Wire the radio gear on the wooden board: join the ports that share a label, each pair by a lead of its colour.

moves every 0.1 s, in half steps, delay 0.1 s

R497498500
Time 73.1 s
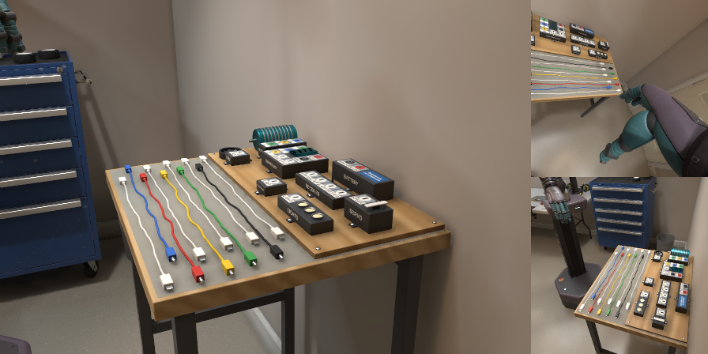C520 R395510447500600500595500469096t515488623i521606624m504606625r487607622l472604602e301414489

Rm500498500
Ri498500500m500481499r500489501l500498501
Ri496500500m500456485r500458494l502476507
Ri495500500m502446462r502437467l506446496
Rm502460457r503451448l507440468
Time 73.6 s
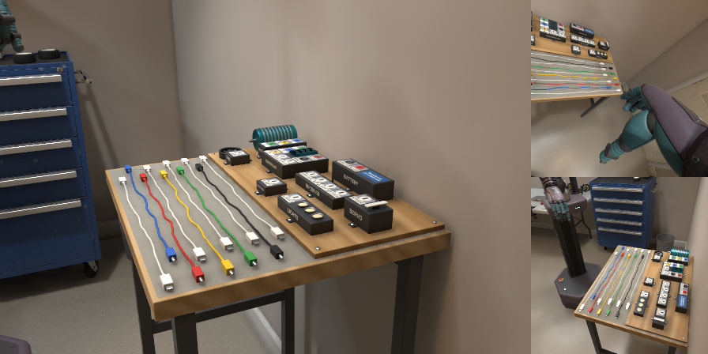C520 R395510447500600500595500469085t515488623i518605624m504571617r487575620l473588608e301414489

Ri498500500m502484470l505463455
Rl501490466
Rm500499494l500500486
Rm500500496r500500495l500501494
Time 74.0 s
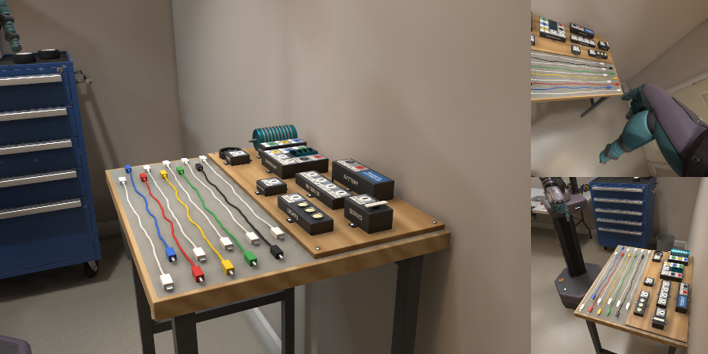C520 R395510447500600500595500469072t515488623i515605624m506544578r490540571l478538563e301414489

Rm500500497 B502498502
Rr500500498 B506493508
Rr500500499 B512487515
B518480523
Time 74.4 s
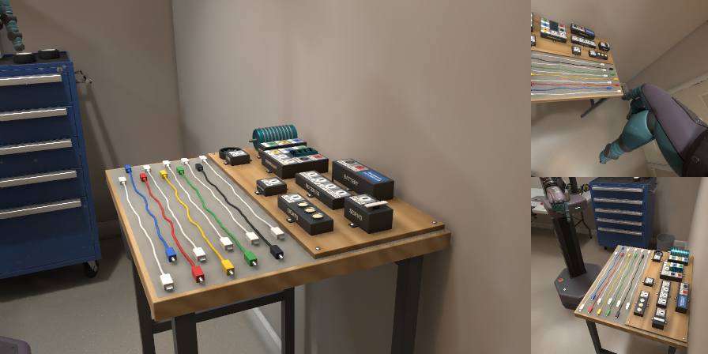C520 R396509447500600500596500471072t515488623i515606624m506544575r490540567l479539560e301414488

B524473531
B530468538
B535463543
B540459548
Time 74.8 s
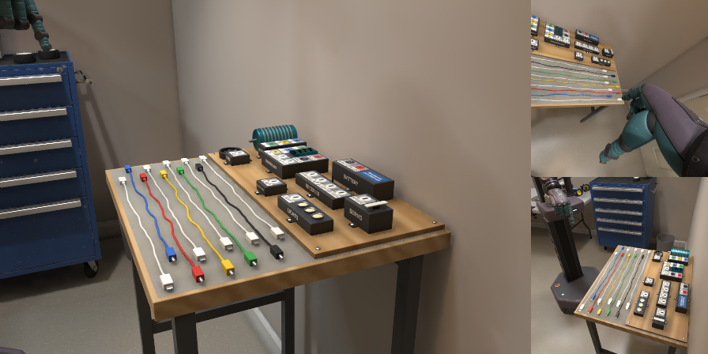C520 R408510444500600500598500480072t515488623i515606624m506544575r490540566l479539560e309414477

B543455554
B546453558
B548451560
B550449561
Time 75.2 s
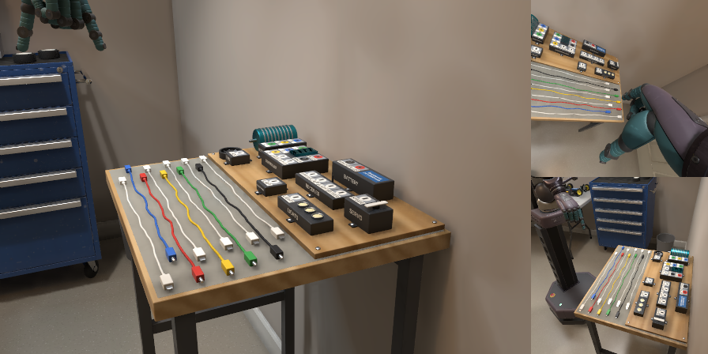C520 R429510442500600500600500496072t515488623i515606624m506544575r490540566l479539560e324414460

B551448562
B550449562
R500500500 B549450560
B547452557
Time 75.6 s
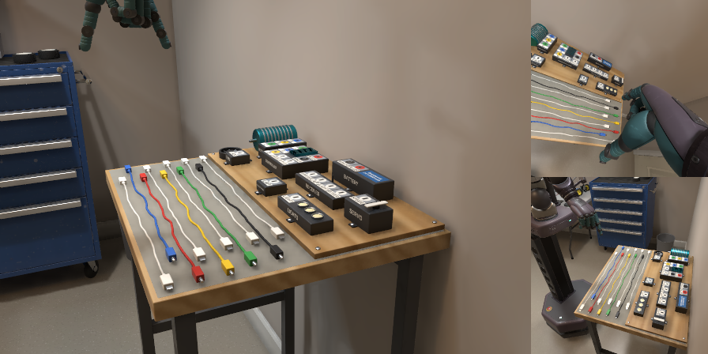C520 R452510443500600500599500514072t515488623i515606624m506544575r490540566l479539560e346414442

B544455554
B540458550
B535462545
B531467539
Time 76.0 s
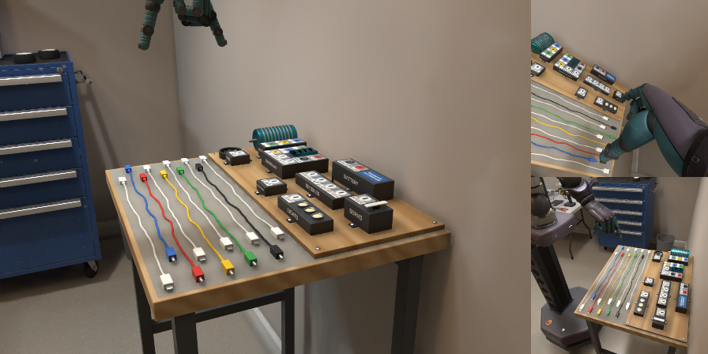C520 R472510448500600500596500529072t515488623i515606624m506544575r490540566l479539560e368414430

B526473533
B520479526
B513485518
B507491510
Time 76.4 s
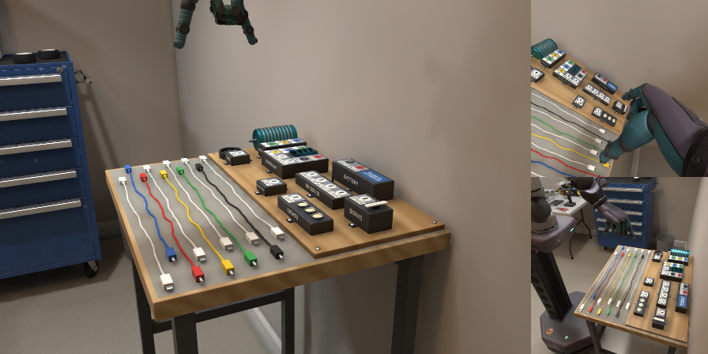C520 R483510452500600500592500538072t515488623i515606624m506544575r490540566l479539560e382414424

hold
hold
hold
hold
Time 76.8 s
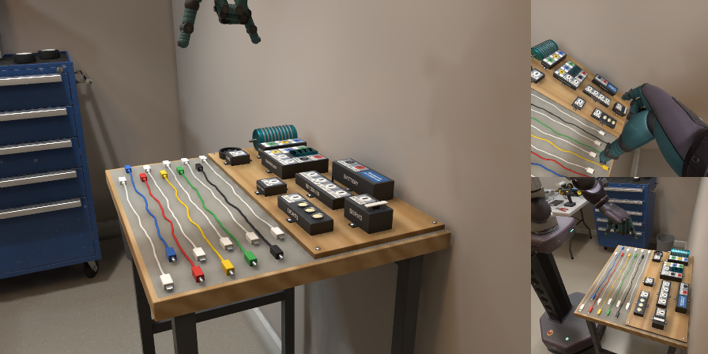C520 R484510453500600500592500539072t515488623i515606624m506544575r490540566l479539560e385414423

hold
hold
hold
R504516496t500504501i500496501
R511538491498500498500t500512501i500489501
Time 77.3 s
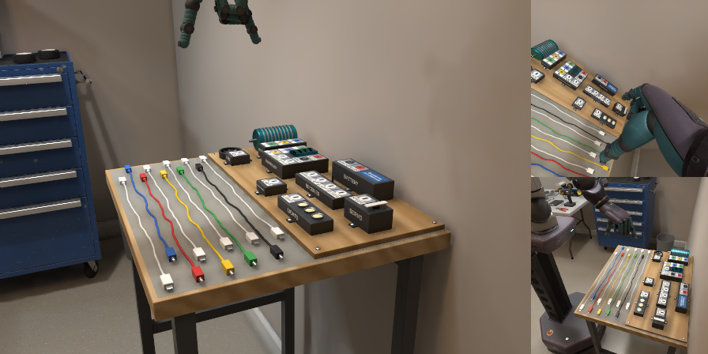C520 R484510453500600500592500539072t515488623i515606624m506544575r490540566l479539560e385414423

R521570487492500496500t500512501i500487501
R527596484488500495500t500513500i500487500
R533614482482500493500t500512500i500487500
R535624482479500489500t500513500i500487500
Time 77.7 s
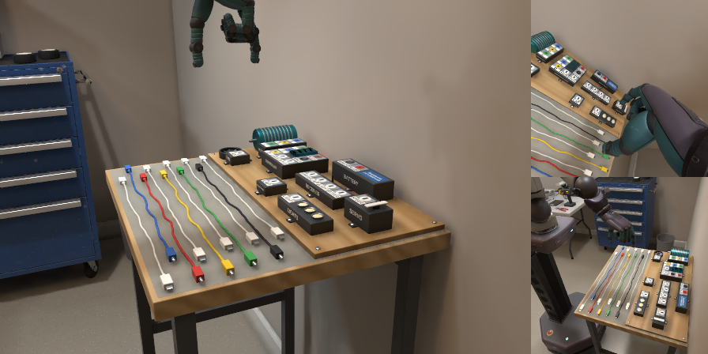C520 R487519451501600497592500539051t515501624i515591625m506544575r490540566l479539560e393415423

R535628482475500487500t500513500i500487500
R533630482475500487500t500511500i500488500
R533628480473500488500t500509500i500488500
R535628478473500488500t500509500i500490500
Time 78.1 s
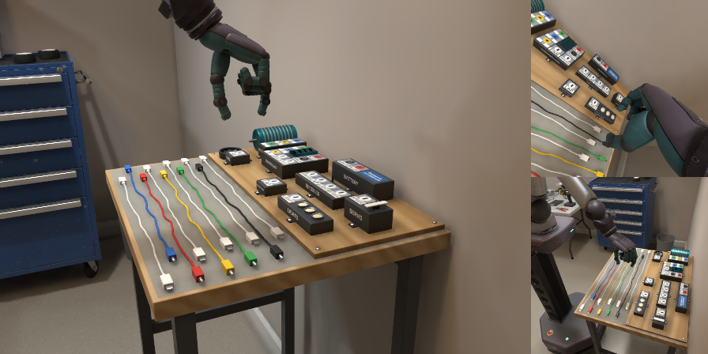C520 R494542447507598483592500539025t515518624i516572625m506544575r490540566l479539560e413424435

R535628476473500488500t500509500i500496500
R532626474475500487500t500499500
R529614476479500489500t501512497i502486496m500500498r500501498l500500499
R523596477485500491500t500504500i500498500m500500499r500501500
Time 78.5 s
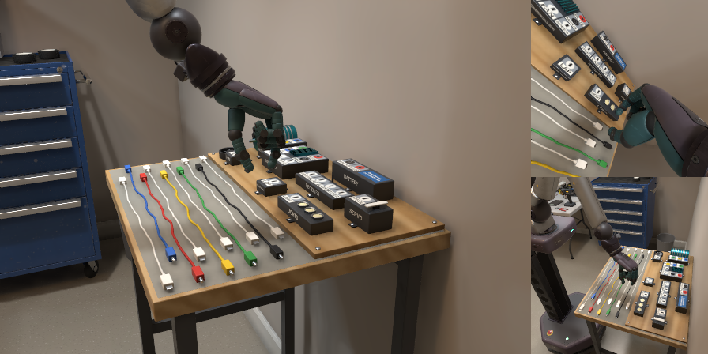C520 R499560444512595471592501539014t515526625i516566625m506544574r490540566l479539560e424434449

R515574481492500495500t501515496i501488496m500500499r500500499
R509556483t499498501i498506502m500500501r500500501l501500500
R505534490t501509497i501491497m500500499r500500499l501500499
R502518494t499494502i499507502m500500501r500500501l500500501
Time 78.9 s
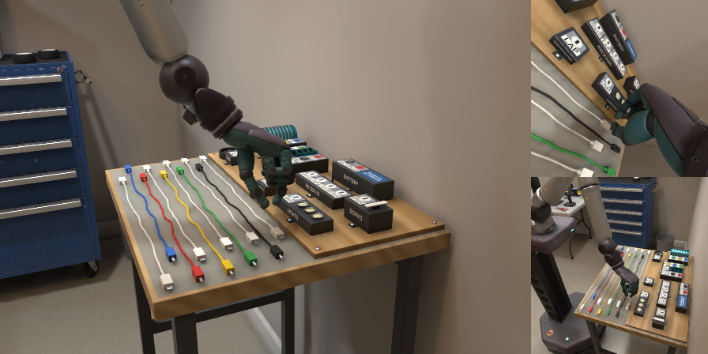C520 R503574441515592464592500539000t516536622i516557623m506544573r490540565l479539559e433446457

hold
Rt499493502l500500501
hold
hold
